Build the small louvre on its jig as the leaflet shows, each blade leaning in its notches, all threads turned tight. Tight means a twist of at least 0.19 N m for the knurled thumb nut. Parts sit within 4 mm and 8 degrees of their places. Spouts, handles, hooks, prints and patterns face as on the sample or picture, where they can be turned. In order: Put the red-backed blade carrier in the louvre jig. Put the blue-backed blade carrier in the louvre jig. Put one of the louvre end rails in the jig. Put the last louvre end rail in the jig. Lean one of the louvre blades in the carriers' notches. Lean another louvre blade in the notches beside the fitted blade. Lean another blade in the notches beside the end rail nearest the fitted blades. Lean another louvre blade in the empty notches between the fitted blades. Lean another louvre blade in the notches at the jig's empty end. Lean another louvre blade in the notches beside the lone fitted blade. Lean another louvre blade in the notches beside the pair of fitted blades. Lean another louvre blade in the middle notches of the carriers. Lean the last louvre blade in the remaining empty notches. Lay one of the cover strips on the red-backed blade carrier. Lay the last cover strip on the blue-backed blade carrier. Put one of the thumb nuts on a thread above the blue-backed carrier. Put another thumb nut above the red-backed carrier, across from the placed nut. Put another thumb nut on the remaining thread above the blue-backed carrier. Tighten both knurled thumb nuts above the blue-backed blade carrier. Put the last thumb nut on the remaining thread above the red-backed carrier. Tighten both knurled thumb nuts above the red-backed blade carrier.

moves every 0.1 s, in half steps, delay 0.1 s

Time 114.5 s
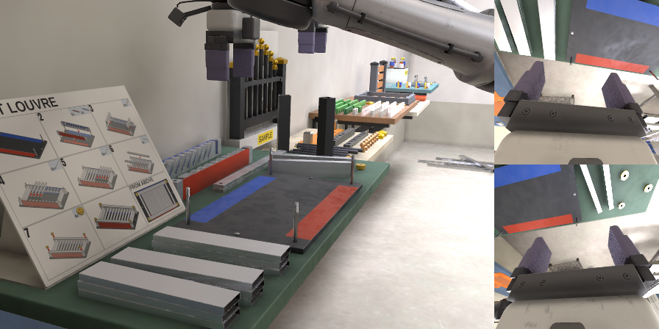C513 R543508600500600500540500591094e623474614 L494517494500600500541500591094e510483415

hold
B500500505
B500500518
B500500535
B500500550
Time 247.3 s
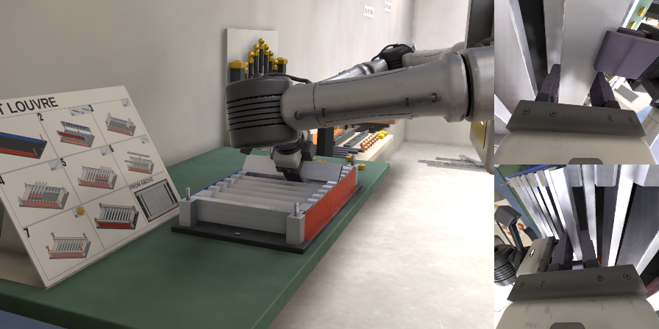C513 R522571563471571435529571564017e607515626 L533574556528571565529429565049e507526447

R500500500500500500489
hold
hold
hold
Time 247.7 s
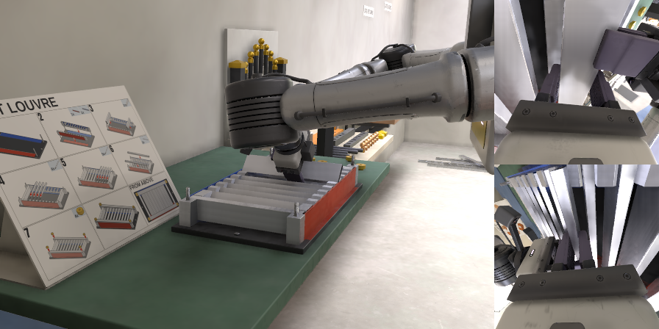C513 R522571563471571435529571564011e607515626 L533574556529571565529429565049e507526447

R500498500500500500496
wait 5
L500502500500500500510
L500502500500500500507
hold
hold
hold
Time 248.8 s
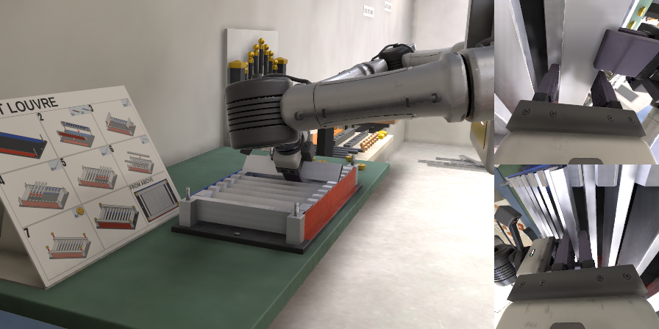C513 R522571563471571435529571565010e607515626 L533574556529571565529429565058e507526447

R499500502
L498492496
L493482484
L487468471499500502492
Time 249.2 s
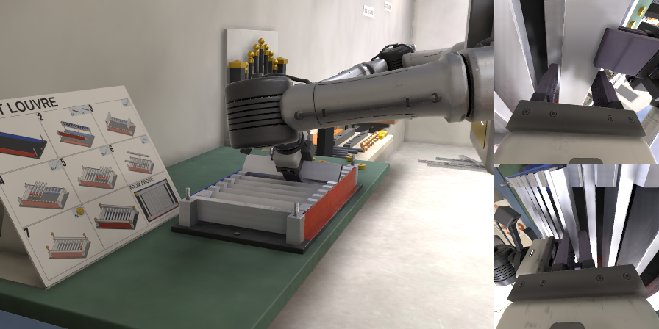C513 R522571563471571435529571565010e607515626 L533573556529571565529429565056e507526447

L480458460497500501500
R499502497 L471462443493500503500
R498506492503500499500 L462478421487500506500e486462435
R493516484 L453490404481500507500e488460427
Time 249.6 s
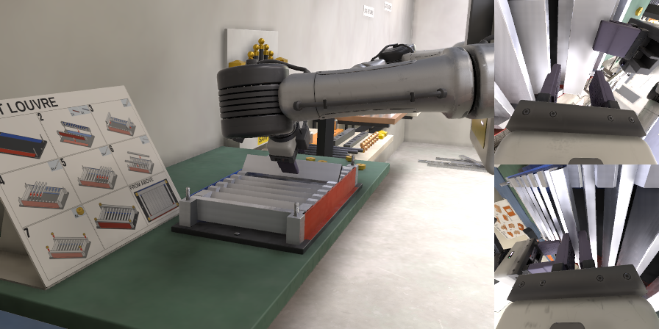C513 R522571563471571435529571565010e606515626 L528565545527573562530432567048e504521438

R489526475 L448494396481500507500e492462420
R489530472 L447494395481502507500
R488526474 L448494393479502508500
R490520482 L448494393478500510500
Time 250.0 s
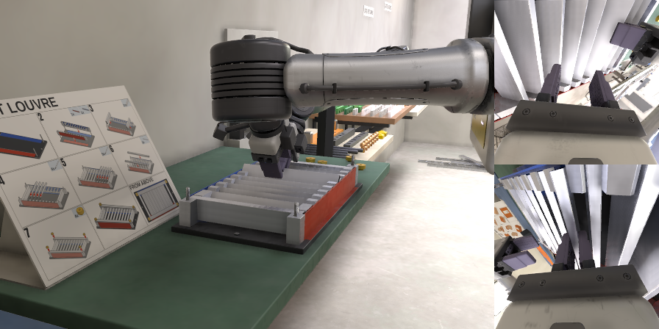C513 R520576558471572436529570565010e602517624 L517564523523583552534444575048e502513421

R493512489 L447494395479500508500e510466426
R499508495500500500510 L447492395480500509500
R499502497500500500504 L447492395480500509500
R501500498 L448494393479500508500
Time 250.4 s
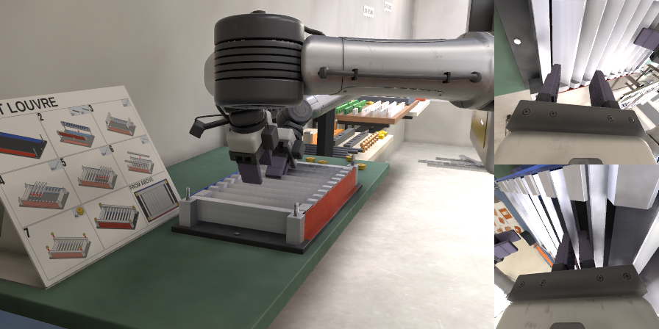C513 R518579555471572436529570565010e599518623 L506562501517591539537458583048e504507405

L447492395479500508500
L447492395478500510500e522474441
L447492395478500510500e525472440
L448492393479500508500
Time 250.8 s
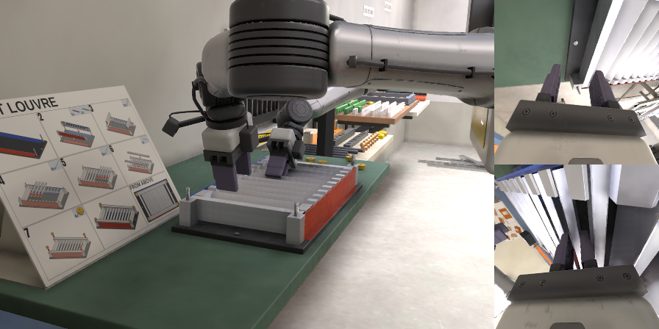C513 R519579555471572436529570565014e599518623 L495561479511596525539473588048e508503390

L448492393479500508500
L447490395480500509500
L447490395480500509500e526484457
L448492396480500509500
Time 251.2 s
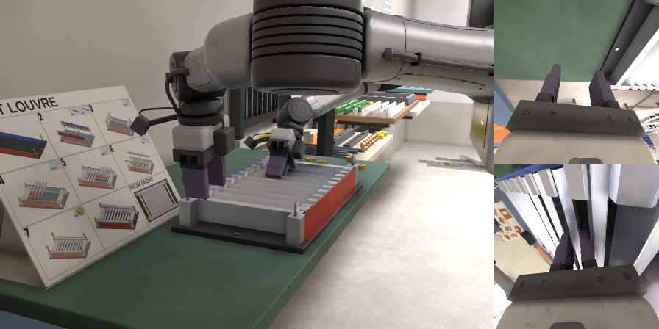C513 R519579555471572436529570565014e599518623 L484559456505599511540488591048e514500379

L450490402483500509500
L458492419488500504500
L472494446
L485498470
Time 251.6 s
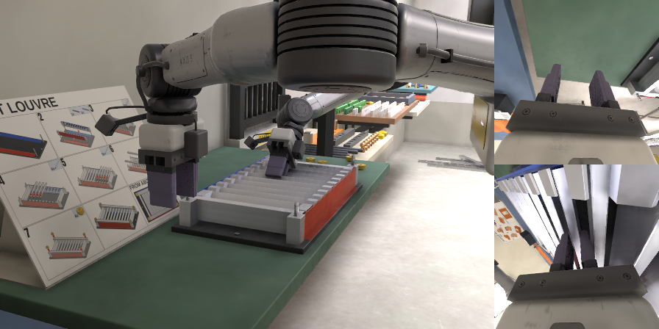C513 R519579555471572436529570565015e599519623 L475557437501600500541499591048e520498370

hold
L498500499
hold
hold
R504488509
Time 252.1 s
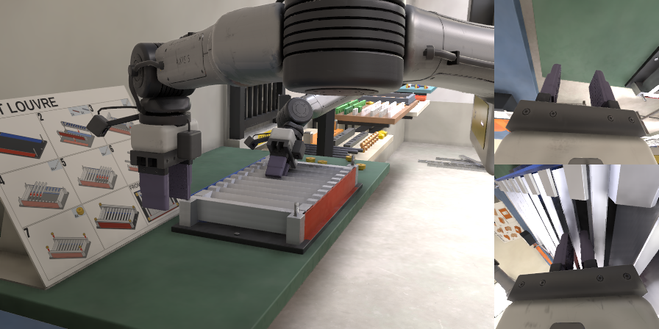C513 R519579555471572436529570565014e599519623 L474557434500600500541500591048e521499369

R508474521e516480508
R514460534e532478512
R517450541502498501500e537476513
R519444537506490501500
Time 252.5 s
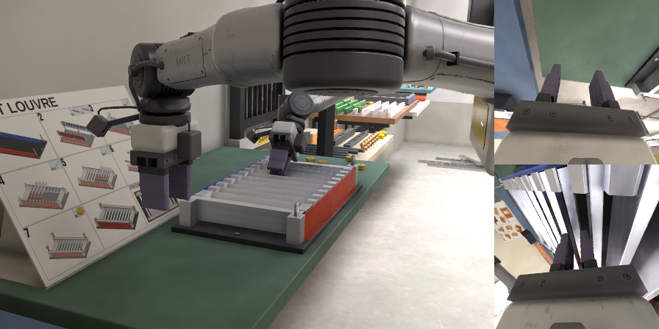C513 R520574559471572436529570565014e602516624 L474557434500600500541500591048e521499369

R517442534510480503530
R506450532516472505500
R498464534517466506500
R492482540517464506500
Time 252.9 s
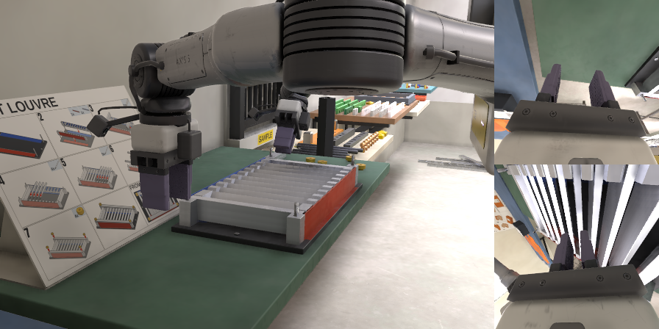C513 R523562567477575438518565573019e608511626 L474557434501600500541500591048e521499369

R489494549519466507500
R487504553519466507500
R487508553519466507500
R487508553517466506500
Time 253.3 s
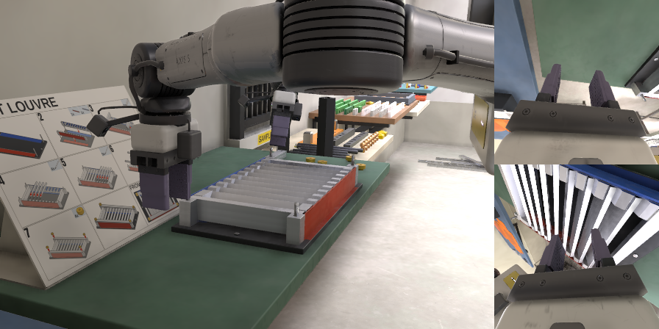C513 R521560577489583445495555583044e604509625 L474557435500600500541500591048e521499369

R487506553519466507500e479490492
R488506554519466507500
R488506554519466507500
R487508553519466507500
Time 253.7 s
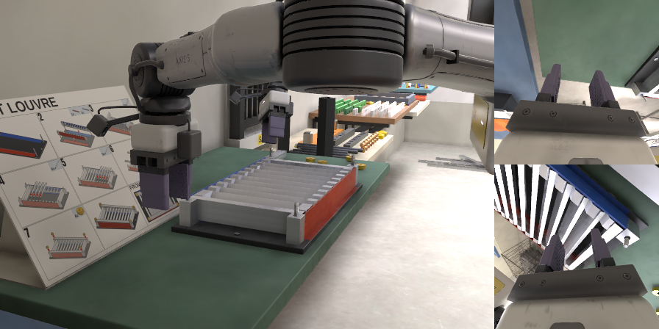C513 R519562588497589454471543586044e600508624 L474557435500600500541500591048e521499369

R487508553519466507500
R487508553519466507500
R486510554519466507500
R486512554519466507500
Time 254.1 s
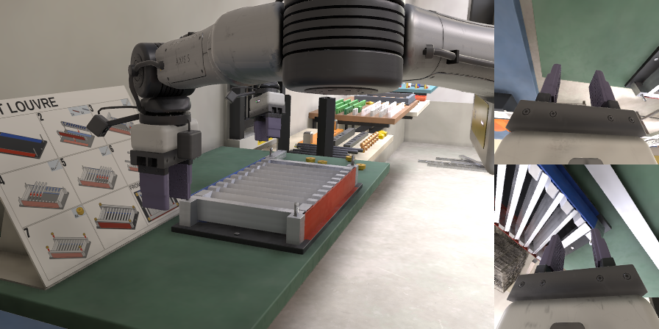C513 R516563599502594467448529580044e595508622 L474557434500600500541500591048e521499369

R487512553519466507500e484494492
R487514553519466507500e484492492
R487518553519466507500
R486524550517466506500
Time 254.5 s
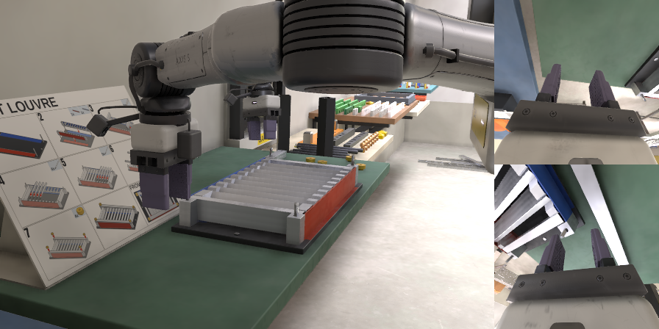C513 R513566611504598481428516567044e592507620 L474557434500600500541500591048e521498369

R488528547516466508500
R489534542518468509500
R490540536517470506500
R493540524511480505500
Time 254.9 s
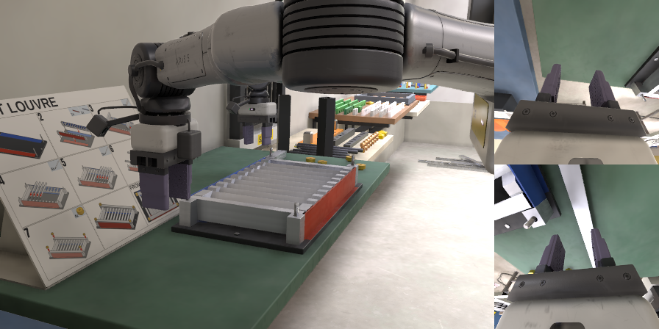C513 R510572621502600494413504549044e589510619 L474557435500600500541500591048e521499369

R495536511505490503500
R500522504
hold
R500500500
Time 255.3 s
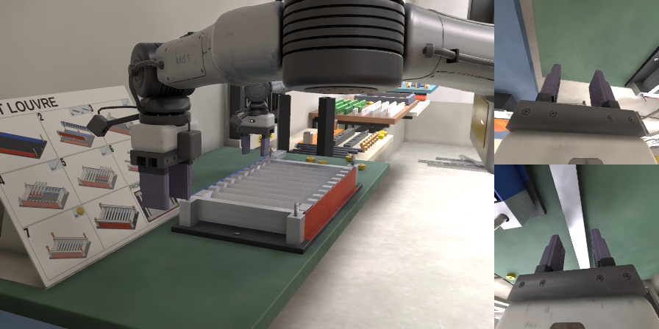C513 R509579624500600500408500540044e588513618 L474557434500600500541500591048e521499369

hold
R500502500
R501512498
R501522498
R500534500
